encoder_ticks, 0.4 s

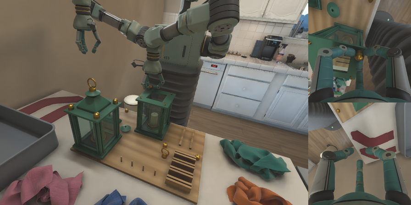R joints 144 66 -122 115 -107 122 -121, 370 -371 361, 0 0 -100, 55 -83 0, 34, tips 0 -25 146, 22 13 146, -22 13 146. L joints 115 0 -107 121 -97 76 -43, 306 -56 209, 0 0 -100, -70 -71 0, 25, tips 0 21 132, 17 -10 133, -17 -11 132. Torso joints 392. Base. Camera 963 186 530, -83 -27 -50, -36 93 9
3691,2803,655,3357,835,3438,671,34,0,-25,146,22,13,146,-22,13,146,3351,2053,835,3421,946,2913,1564,25,0,21,132,17,-10,133,-17,-11,132,392,0,0,2048

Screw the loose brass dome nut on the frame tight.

3691,2803,655,3357,835,3438,671,35,0,-25,146,22,13,146,-22,13,146,3324,2062,859,3422,916,2955,2212,25,0,20,132,17,-10,133,-17,-11,132,392,0,0,2048
